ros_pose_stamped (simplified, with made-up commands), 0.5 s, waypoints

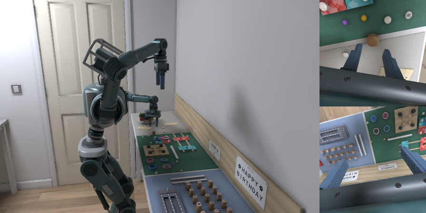R 332 -252 1313, 0 0 -100, 0 100 0, 110. L 383 292 883, 0 1 -100, -91 42 0, 43. Base. Camera 96 -1482 1551, 18 94 -27, 98 -19 0
right_pose: {position: {x: 0.3321, y: -0.2520, z: 1.3131}, orientation: {x: 0.000, y: 1.000, z: 0.000, w: 0.000}}
right_gripper: {position: 0.1100}
left_pose: {position: {x: 0.3828, y: 0.2917, z: 0.8828}, orientation: {x: -0.537, y: 0.844, z: 0.002, w: 0.002}}
left_gripper: {position: 0.0430}
base: {forward: 0.0000, left: 0.0000, turn_left: 0.000}

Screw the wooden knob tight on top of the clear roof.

right_pose: {position: {x: 0.3317, y: -0.2515, z: 1.3130}, orientation: {x: 0.000, y: 1.000, z: 0.000, w: 0.000}}
left_pose: {position: {x: 0.3824, y: 0.2897, z: 0.8728}, orientation: {x: -0.549, y: 0.836, z: -0.001, w: 0.001}}
base: {forward: 0.0000, left: -0.0001, turn_left: 0.000}
